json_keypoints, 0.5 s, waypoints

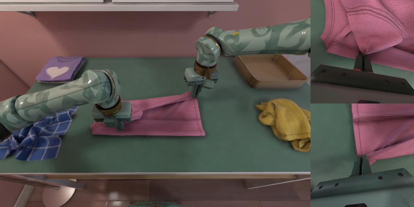R 544 -166 60, 0 0 -100, -15 99 0, 5. L 409 132 30, 1 0 -100, 1 -100 0, 3. Base. Head 0 52. Camera 180 0 457, 62 0 -78, 0 -100 0
{"right": {"points": [544.4, -165.2, 180.0, 545.8, -177.7, 60.0, 542.1, -153.3, 59.9]}, "left": {"points": [407.8, 131.7, 149.8, 408.8, 120.3, 29.8, 408.5, 143.2, 29.8]}, "base": [0.0, 0.0, 0.000], "head": [-0.001, 0.902]}

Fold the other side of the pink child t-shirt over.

{"right": {"points": [535.8, -171.4, 168.0, 539.4, -184.2, 48.0, 532.5, -158.9, 47.9]}, "left": {"points": [409.1, 132.5, 149.9, 409.6, 119.9, 29.9, 409.4, 145.5, 30.0]}, "base": [0.2, 0.0, 0.000]}
